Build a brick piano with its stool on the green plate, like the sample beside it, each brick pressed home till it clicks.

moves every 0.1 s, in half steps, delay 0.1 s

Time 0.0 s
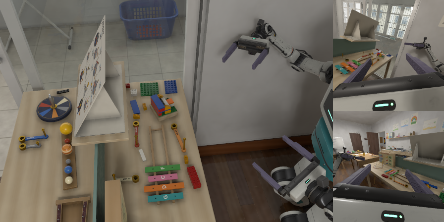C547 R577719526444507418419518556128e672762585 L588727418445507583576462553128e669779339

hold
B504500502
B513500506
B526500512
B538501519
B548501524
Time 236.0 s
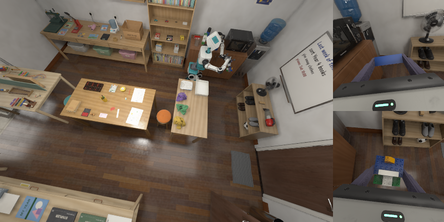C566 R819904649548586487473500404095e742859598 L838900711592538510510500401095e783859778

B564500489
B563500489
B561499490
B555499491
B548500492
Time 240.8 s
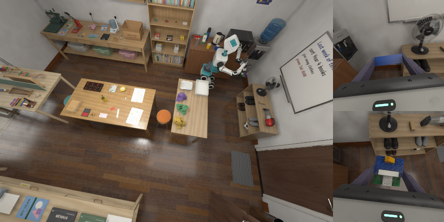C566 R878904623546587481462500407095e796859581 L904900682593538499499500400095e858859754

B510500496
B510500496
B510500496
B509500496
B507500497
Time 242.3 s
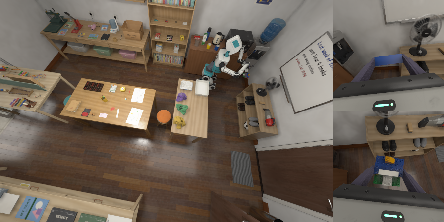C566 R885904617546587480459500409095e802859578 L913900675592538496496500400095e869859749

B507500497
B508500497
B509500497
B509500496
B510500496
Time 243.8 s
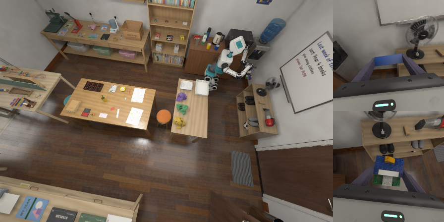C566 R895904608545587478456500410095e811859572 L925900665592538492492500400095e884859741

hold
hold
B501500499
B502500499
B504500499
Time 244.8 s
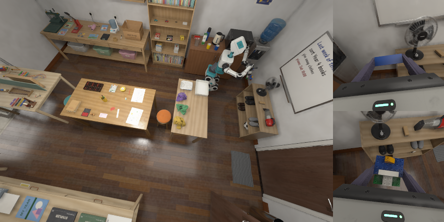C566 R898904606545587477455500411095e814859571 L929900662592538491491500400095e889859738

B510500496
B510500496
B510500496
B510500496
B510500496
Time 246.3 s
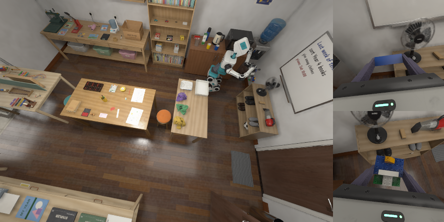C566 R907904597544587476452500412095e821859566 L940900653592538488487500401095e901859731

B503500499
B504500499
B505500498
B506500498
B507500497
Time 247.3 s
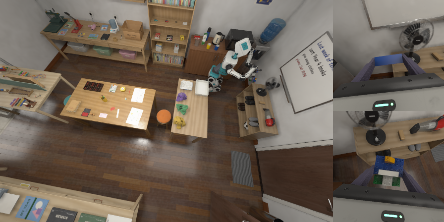C566 R911904593543587475450500413095e825859563 L945900648592538487485500401095e909859726

B510499496
B510500496
B510501496
B509500496
B508500497
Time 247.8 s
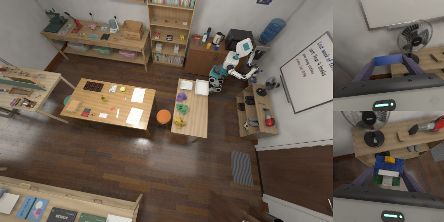C566 R914904590543587475449500414095e827859561 L949900644591538485484500401095e913859723

B507500497
B506500498
B505500498
B503500499
B502500499
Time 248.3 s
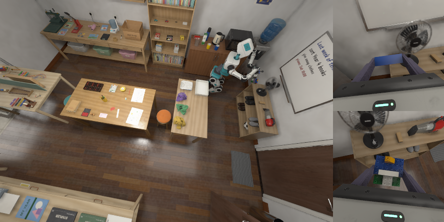C566 R917904587543587474448500415095e830859559 L952900641591538484483500401095e917859720

hold
B502500499
B504500498
B507500497
B509500497
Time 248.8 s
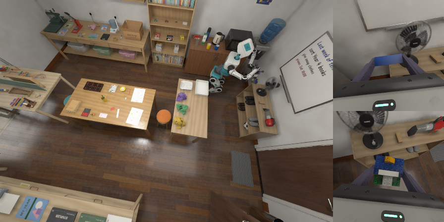C566 R918904586543587474448500415095e831859558 L953900640591538484482500402095e919859719

B509500497
B508500497
B506500497
B504500498
hold
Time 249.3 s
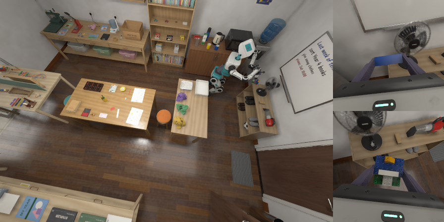C566 R921904583542587473447500415095e833859557 L957900637591538483481500402095e923859716

hold
hold
hold
B500500499
B500500497
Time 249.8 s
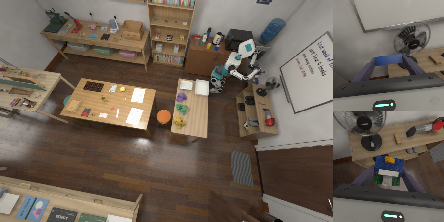C566 R921904583542587473447500415095e833859557 L957900637591538483481500402095e923859716

B500500495
B500500492
B501500489
B501500487
B500500486
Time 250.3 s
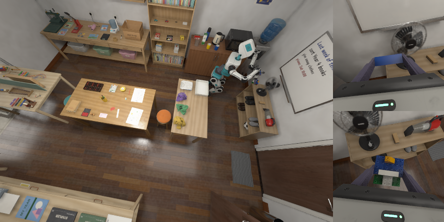C566 R917904579541587472444500417095e829859556 L955900632590538480478500402095e925859712

B499500485
B500500484
B500500484
B500500484
B500500484
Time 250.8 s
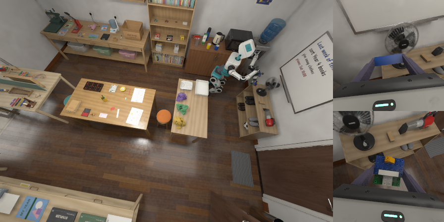C566 R911904574540587470439500420095e822859556 L952900624589538475473500404095e926859707

B500500485
B500500487
B500500489
B500500491
B500500494
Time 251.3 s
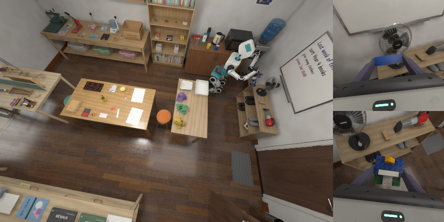C566 R906904569538587468435500424095e815859555 L949900617588538470468500405095e927859701

B500500497
hold
B500500498
B500500495
B500500492
B500500490
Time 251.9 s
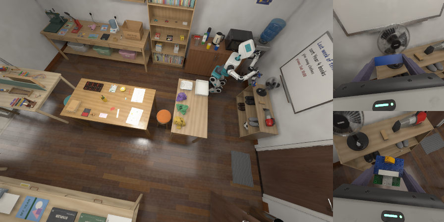C566 R904904568538587467434500425095e813859555 L948900615587538469466500406095e927859699

B500500488
B500500487
B500500485
B500500484
B500500483
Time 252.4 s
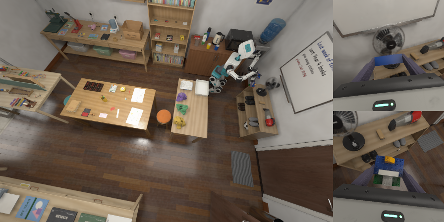C566 R898904564536587465431500428095e807859556 L944900609586538465462500407095e928859694

B500500484
B500500484
B500500485
B500500487
B500500489
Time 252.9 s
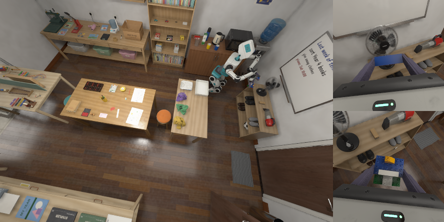C566 R890904559534587463426500433095e798859557 L939900601583538459456500410095e928859686

B500500490
B500500493
B500500496
hold
B500500498
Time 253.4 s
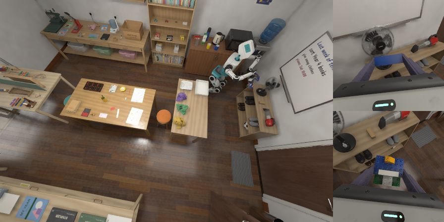C566 R887904557533587462424500435095e795859557 L937900598582538457453500411095e928859683

B500500496
B500500493
B500500491
B500500489
B500500487
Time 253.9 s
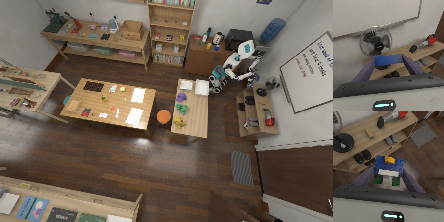C566 R884904555532587461423500436095e791859558 L935900595581538455451500413095e928859680

B500500486
B500500484
B500500483
B500500483
B500500484
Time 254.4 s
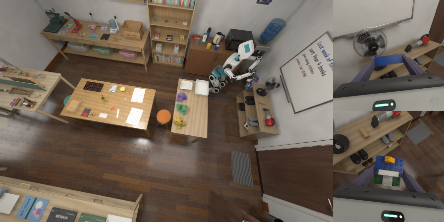C566 R877904552530587460420500441095e785859559 L930900589578538451447500415095e928859675

B500500485
B500500486
B500500487
B500500489
B500500491
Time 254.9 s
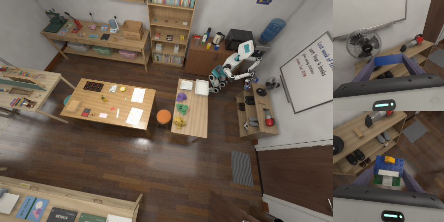C566 R868904548527587458416500446095e777859561 L924900582575538446442500419095e927859668

B500500494
B500500496
hold
B500500498
B500500496
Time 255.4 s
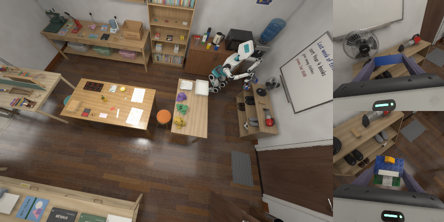C566 R866904547527587458415500447095e775859562 L922900580574538445440500420095e926859666

B500500493
B500500491
B500500489
B500500486
B500500485
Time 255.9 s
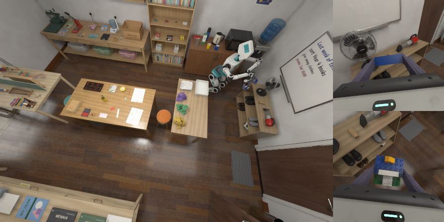C566 R862904546525587457413500450095e771859564 L918900577572538442438500422095e926859662

B500500484
B500500484
B500500484
B500500484
B500500484
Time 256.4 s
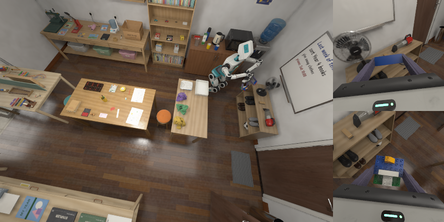C566 R853904543522587455411500455095e763859567 L912900571569538438433500426095e924859655

B500500486
B500500488
B500500489
B500500491
B500500494
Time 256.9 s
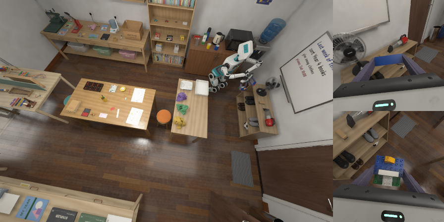C566 R846904542520587454408500460095e758859569 L906900566566538435429500429095e923859650

hold
B500500499
B500500498
B500500495
B500500492
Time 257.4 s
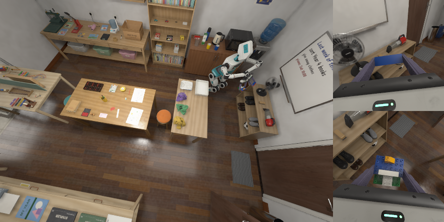C566 R844904541520587454408500461095e757859570 L904900565565538434429500430095e922859649

B500500490
B500500488
B500500486
B500500485
B500500484
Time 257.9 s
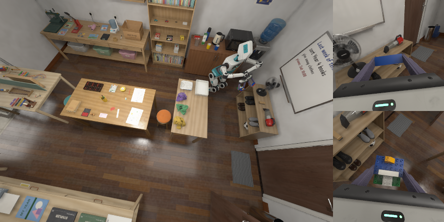C566 R838904540518587453406500465095e751859573 L899900561562538431426500433095e920859644

B500500484
B500500484
B500500484
B500500485
B500500486
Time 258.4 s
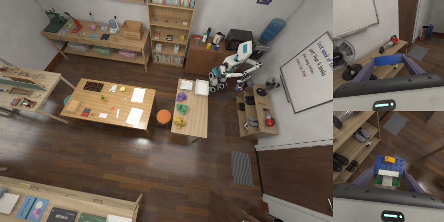C566 R829904539515587452404500471095e745859577 L891900556558538428422500438095e918859638

B500500488
B500500490
B500500493
B500500495
hold
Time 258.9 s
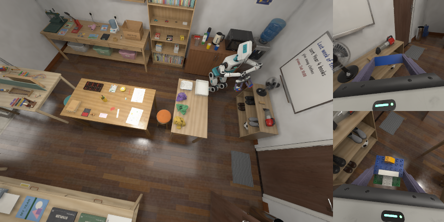C566 R823904539513587452403500475095e741859579 L886900553555538425419500441095e916859634

B500500497
B500500494
B500500492
B500500494
hold
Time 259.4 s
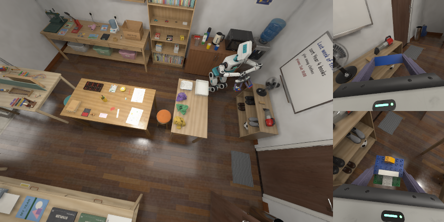C566 R820904539512587451403500476095e739859581 L884900552553538424418500443095e915859632

hold
hold
hold
B502500499
B503500498
B505500498
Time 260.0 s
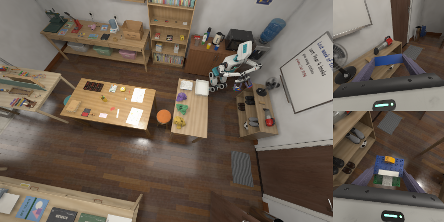C566 R820904538512587451403500477095e739859581 L883900551553538424418500443095e915859631

B506500498
B507500497
B508500496
B509500496
B510500496
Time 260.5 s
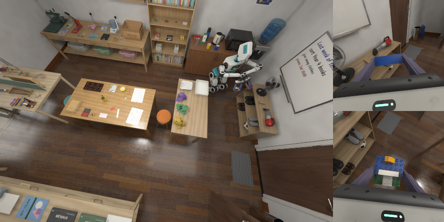C566 R820904535511587451402500478095e739859578 L883900547552538423417500444095e916859628

B510500496
B510500496
B510500496
B510500496
B510500496
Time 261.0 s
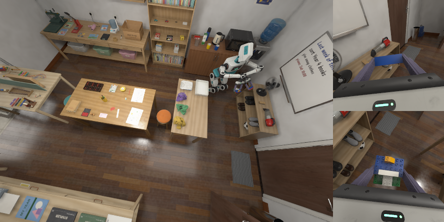C566 R820904529510587451402500480095e739859574 L883900540551538423416500445095e917859620

B509500496
B508500496
B507500497
B506500497
B505500498
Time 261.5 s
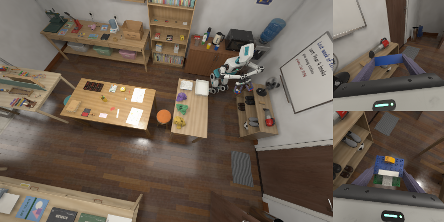C566 R819904525510587451402500481095e740859571 L883900535550538422416500446095e918859614

B504500498
B503500499
hold
hold
B501500499
B504500498
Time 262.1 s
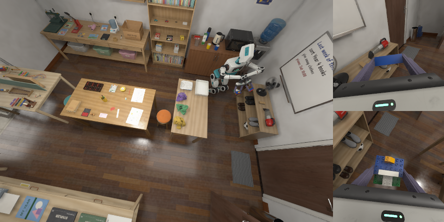C566 R819904524509587451402500481095e740859570 L883900534549538422415500447095e918859612

B505500498
B506500498
B507500497
B509500496
B509500496
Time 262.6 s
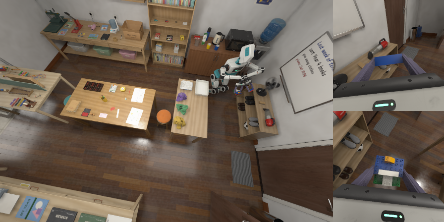C566 R819904521509587451402500482095e740859567 L882900530549538421415500447095e919859608

B510500496
B510500496
B510500496
B510500496
B510500496
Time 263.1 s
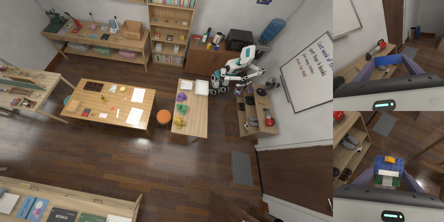C566 R818904516508587451401500484095e740859563 L882900524547538421414500449095e920859601

B509500496
B509500496
B508500497
B507500497
B505500498
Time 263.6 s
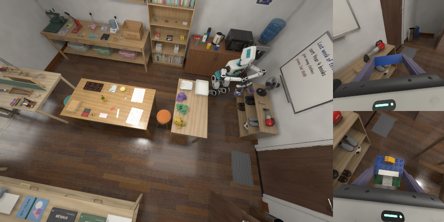C566 R817904511507587451401500485095e740859560 L882900519546538420413500450095e920859596

B504500498
B503500499
hold
hold
B501500499
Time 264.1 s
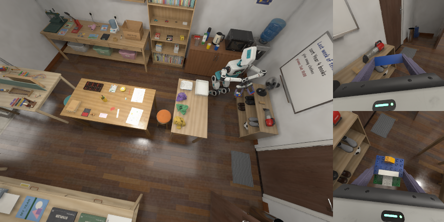C566 R817904509507587451401500486095e740859559 L881900517546538420413500450095e920859594

B503500498
B505500498
B506500498
B507500497
B508500496
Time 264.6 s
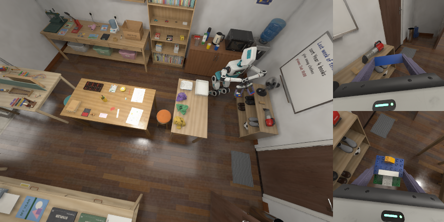C566 R817904507507587450401500486095e740859557 L881900514545538419413500451095e921859591

B509499496
B510499496
B510500496
B510501496
B510500496
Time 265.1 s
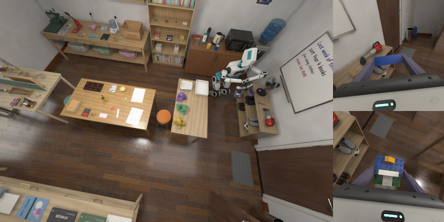C566 R816904503506587450401500488095e740859554 L880900509544538419412500452095e921859584

B510500496
B510500496
B509500496
B508500496
B507500497
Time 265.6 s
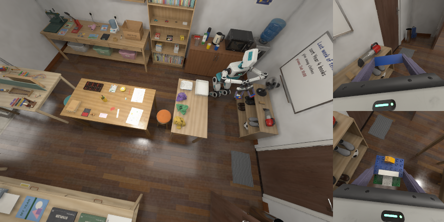C566 R815904498505587450401500489095e740859550 L880900503543538418411500454095e921859579

B506500498
B504500498
B503500499
hold
hold
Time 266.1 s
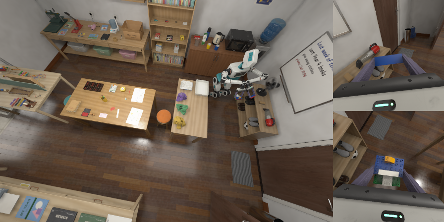C566 R815904495505587450401500490095e740859548 L879900500542538418411500454095e921859575

B501500499
B503500498
B505500498
B506500498
B507500497
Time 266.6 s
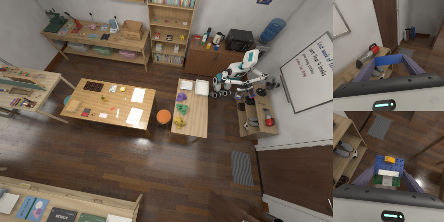C566 R814904494505587450400500490095e740859547 L879900498542538417411500455095e921859573

B508500497
B508500496
B509500496
B510500496
B510500496
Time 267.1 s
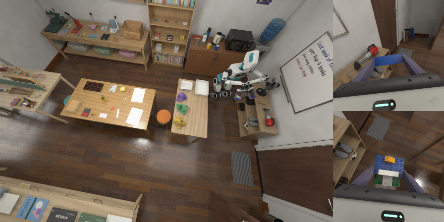C566 R813904490504587450400500492095e740859544 L878900493541538417410500456095e922859567

B510500496
B510500496
B510500496
B509500496
B508500496
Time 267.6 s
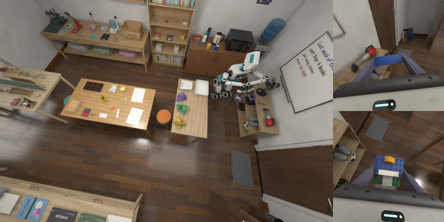C566 R812904485503587450400500493095e739859540 L877900487539538416410500457095e922859560

B507500497
B506500498
B505500498
B504500498
hold
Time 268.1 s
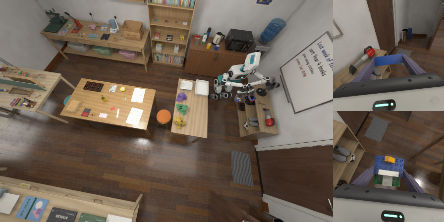C566 R812904482503587450400500494095e739859538 L876900483539538416409500458095e922859557

hold
B501500500
B502500499
B504500498
B506500498
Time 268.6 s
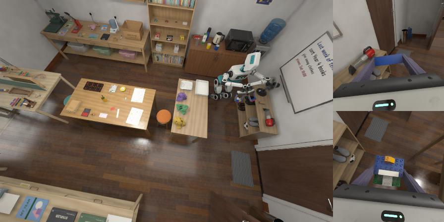C566 R811904481503587450400500495095e739859537 L876900482538538416409500459095e922859556

B507500497
B508500497
B508500496
B509500496
B510500496
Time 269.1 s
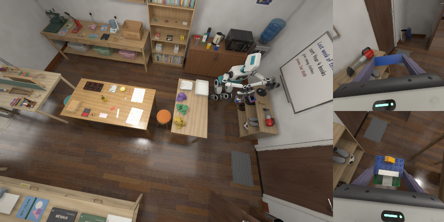C566 R810904477502587450400500496095e739859534 L875900478537538415408500460095e922859550

B510500496
B510500496
B510499496
B510499496
B509500496
